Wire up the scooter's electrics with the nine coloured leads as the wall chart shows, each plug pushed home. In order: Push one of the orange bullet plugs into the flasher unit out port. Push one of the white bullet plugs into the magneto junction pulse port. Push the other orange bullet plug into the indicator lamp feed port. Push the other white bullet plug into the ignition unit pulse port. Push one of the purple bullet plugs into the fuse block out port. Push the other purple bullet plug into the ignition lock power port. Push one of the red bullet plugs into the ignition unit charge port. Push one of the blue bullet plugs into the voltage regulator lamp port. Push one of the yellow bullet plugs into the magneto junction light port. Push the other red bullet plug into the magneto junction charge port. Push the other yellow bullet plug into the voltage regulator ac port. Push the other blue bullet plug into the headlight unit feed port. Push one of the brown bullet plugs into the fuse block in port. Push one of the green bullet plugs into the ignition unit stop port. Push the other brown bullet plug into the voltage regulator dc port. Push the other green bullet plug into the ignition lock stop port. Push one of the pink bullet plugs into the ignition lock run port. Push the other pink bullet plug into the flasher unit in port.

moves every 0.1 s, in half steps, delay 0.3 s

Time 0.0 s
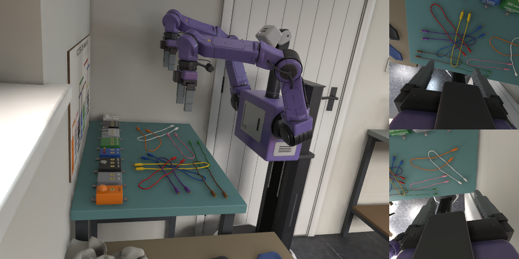C518 R474555633500600500471500596094e546523669 L497573525500600500471500596094e580527522

hold
R500496500 L500496500
R500484500e500484500 L500484500e500484500
R500466500e500466500 L500466500e500466500
R500446500e500450500 L500446500e500450500
R502432501e498442496 L500432500e499442502
R502430501e499440494 L502430501e500440503
R500434500e500440497 L500436500e500440503
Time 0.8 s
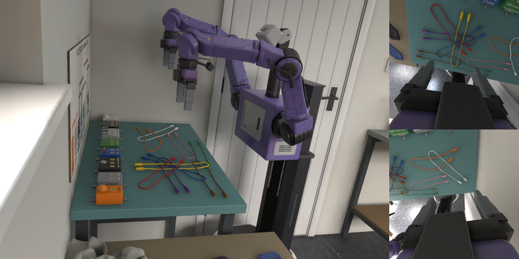C518 R474554633500600500471500596094e546521669 L497571525500600500471500596094e580525522

R500440500e500440500 L500440500e500440500
R500440500e500440500 L500440500e500440500
R500442500e500440500 L500440500e500440500
R501442498e500440500 L500442500e500440500
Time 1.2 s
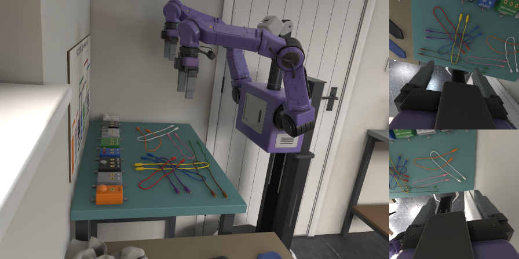C518 R474543633500600500470500596094e546512668 L497561525500600500471500596094e580516522

R501450498e502440504 L500450500e501440498
R501466498e501454506 L500466500e503454497
R500482500
hold
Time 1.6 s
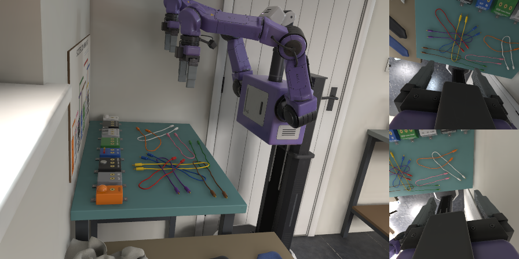C518 R474534633500600500471500596094e546503668 L497552525500600500471500596094e580507522

hold
hold
hold
hold
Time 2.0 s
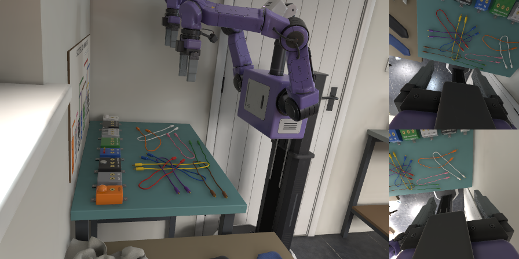C518 R474530633500600500470500596094e546497669 L497548525500600500471500596094e580501522

B500500502
B500500508
B500500517
B500500527
L503500497 B500500536
R501498496 B500500544
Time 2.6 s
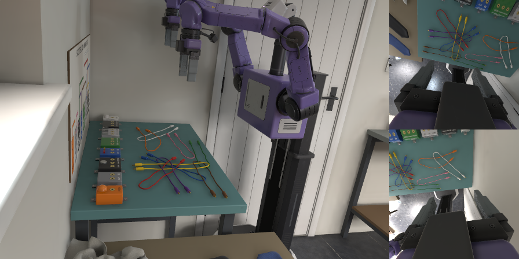C518 R474530632500600500470500595094e546497669 L497547525500600500470500595094e581501522

L503500497 B500500551
B500500558
R501500498 B500500565
B500500571
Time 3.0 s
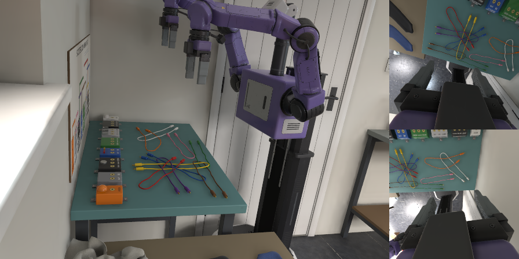C518 R472530619500600500461500592094e540497663 L506548515500600500461500592094e589501520

R503500497 L504498498 B500500576
B500500580
B500500583
B500500586
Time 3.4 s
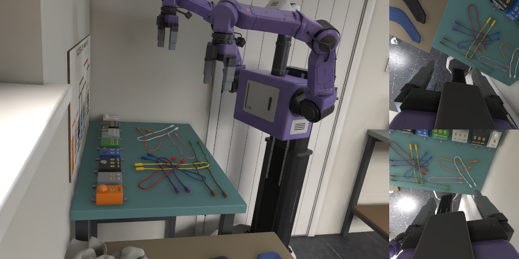C518 R473530591500600500443500582094e530497645 L527548496500600500443500582094e610501518

B500500587
B500500588
B500500588
B500500587
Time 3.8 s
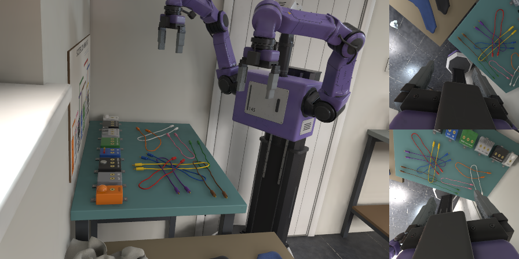C518 R479530564500600500427500569094e524497631 L552547482500600500427500569094e626501520

B500500585
B500500581
B500500577
B500500572
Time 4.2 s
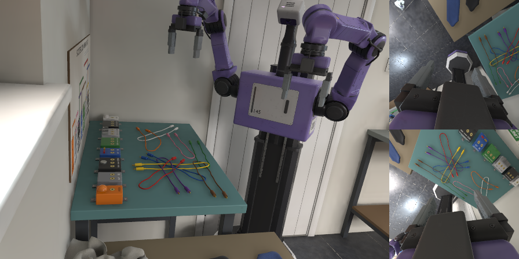C518 R494530533500600500413500549094e521497610 L585547472500600500413500549094e648501528

B500500567
B500500561
B500500554
L497500500 B500500546
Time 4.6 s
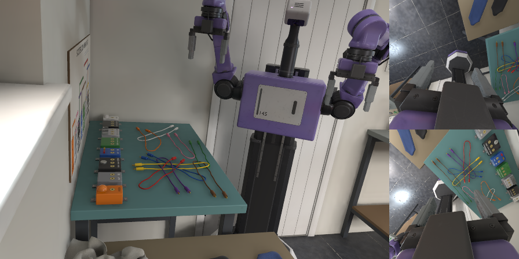C518 R514530510500600500404500528094e523497591 L616547471500600500404500528094e664501539

R497500500 B500500538
R496500502 B500500529
B500500520
L497500500 B500500511
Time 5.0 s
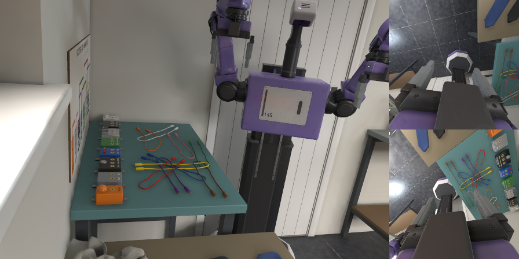C518 R530530497500600500401500513094e527497578 L638547474500600500401500513094e675501549

R496500502 B503500504
L497500500 B512500501
B526500500
B541500500
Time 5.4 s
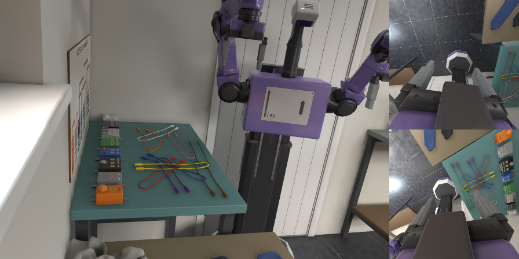C518 R537530492500600500400500506094e529497573 L646547476500600500400500506094e678501553

B552500500
B560500500
L499502494 B564500500
B564500500
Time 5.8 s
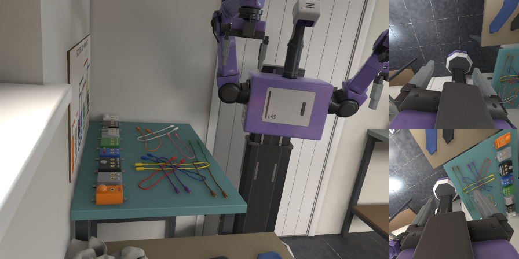C518 R537529485500600499400500506094e528497563 L645547468500600499400500506094e678501544

R500498503 B559500500
B550500500
B538500500
B524500500
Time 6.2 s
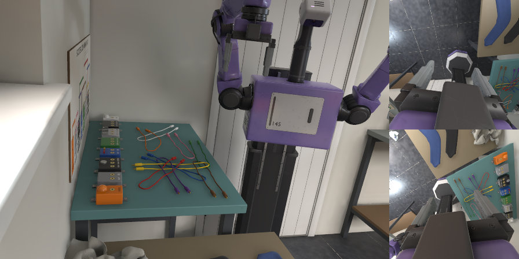C518 R535530457500600500400500506094e526497538 L644548441500600500400500506094e676501519

hold
B501500495
B499500487
B500500477
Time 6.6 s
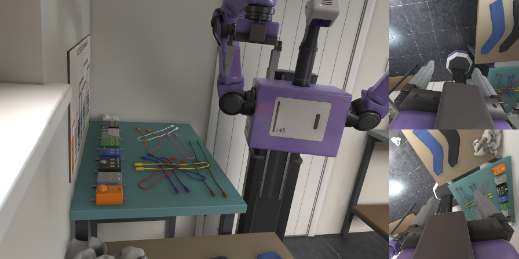C518 R534530440500600501400500506094e525497522 L643548424500600500400500506094e675501502

B500500468
R495504496 L497502495 B500500459
R496500502 L496500499 B500500451
B500500444
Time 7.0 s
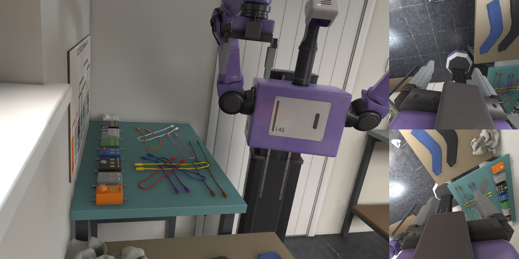C518 R531529444500600500400500509094e524497524 L639547424500600500400500509094e673501500

B500500438
B500500432
B500500426
B500500421
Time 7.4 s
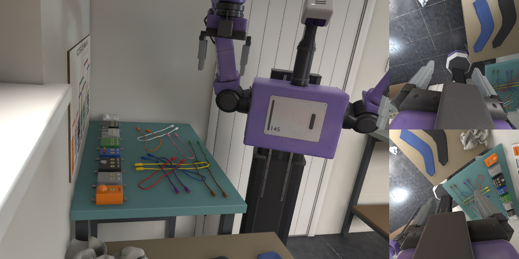C518 R516530454500600500402500522094e521497535 L621547420500600500402500522094e665501491

R497500503 B500500418
L497498503 B500500415
B500500413
B500500412
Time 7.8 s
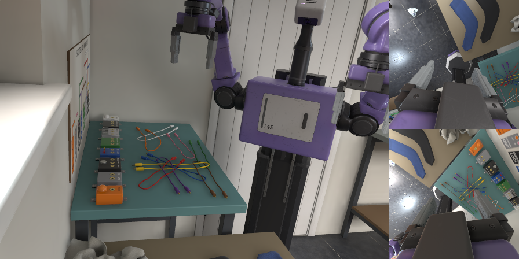C518 R494530477500600500410500544094e518497557 L588548419500600500410500544094e645502477

B500500412
B500500413
B500500414
B500500417
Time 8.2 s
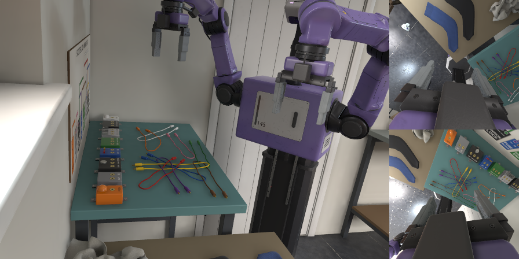C518 R480530503500600500422500562094e519497573 L559547426500600500422500562094e630502471

B500500421
B500500426
L503500500 B500500431
B500500437
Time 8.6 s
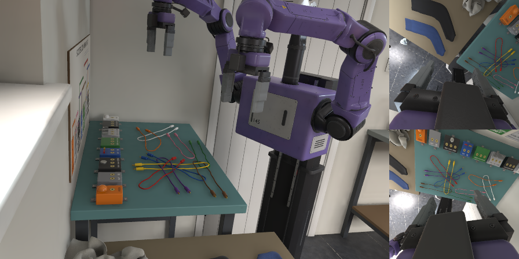C518 R470530535500600500439500579094e526497593 L528547441500600500439500580094e608502467

R501500498 B500500443
B500500451
R503500497 L503500497 B500500459
B500500467
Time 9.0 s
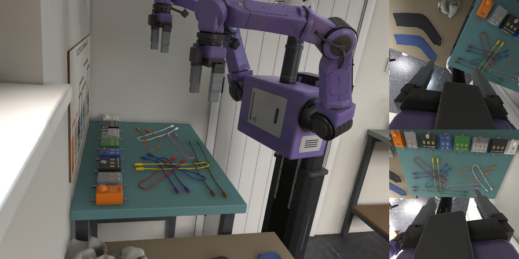C518 R468530562500600500456500590094e535497608 L507548459500600500456500590094e590501468

R501498496 B500500476
B500500485
L503500497
R500500497
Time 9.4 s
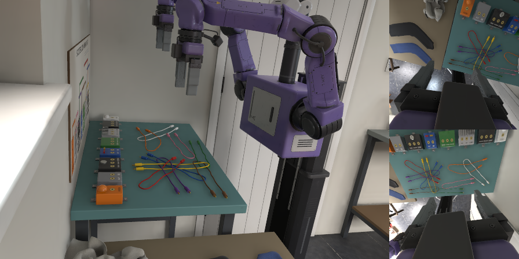C518 R470530578500600500468500595094e542497616 L496548471500600500468500595094e579501470

hold
hold
L500498500
hold
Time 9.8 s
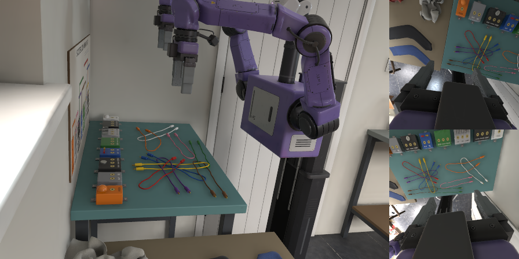C518 R471530581500600500470500596094e543497618 L494548474500600500471500596094e577501471

hold
hold
B500500499
B500500492
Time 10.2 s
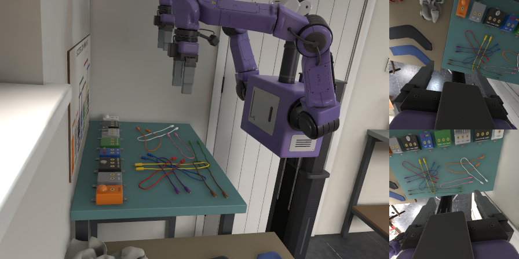C518 R471530581500600500470500595094e543497617 L494547474500600500470500596094e577501471

B500500479
R500500503 B500500463
L499500504 B500500449
R499500507 L498498506 B500500438
R501500506 B500500430
